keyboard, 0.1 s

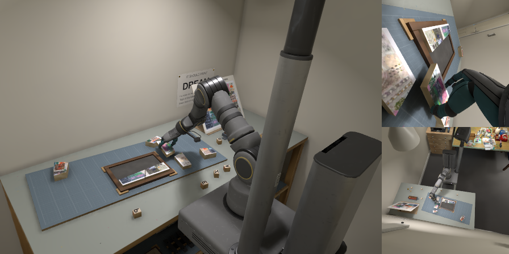R -67 682 1099, -22 87 44, -89 0 -46, 32, tips 13 9 105, 13 69 106, 5 37 55. Base. Camera 738, 3 46 89, 100 -7 0

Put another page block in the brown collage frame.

> a8 r4 s8 e7 x15 thumb 0 5 -1 index 1 -5 -1
